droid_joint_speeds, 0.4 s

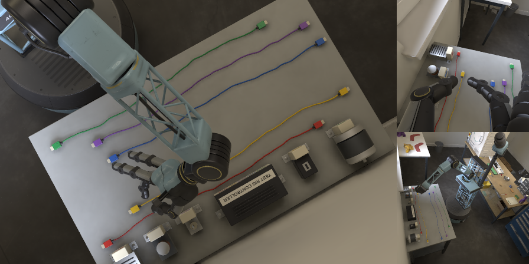R joints -3 45 0 86 136 -67 33, 784 -144 206, -12 -64 -75, -99 13 5, 20, tips 0 -23 176, 30 125 157, 0 20 178, -30 125 157. Torso joints 527. Base. Camera 820 -11 1486, -6 6 -100, 72 70 0

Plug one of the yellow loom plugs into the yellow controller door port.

[-0.01, 0.04, -0.02, -0.05, 0.05, -0.10, 0.07, 0.86, 0.000, 0.000, 0.000, 0.000, 0.000, 0.000, 0.000, 0.000, 0.000, 0.000, 0.000, 0.000, 0.000, 0.000, 0.000, 0.000]
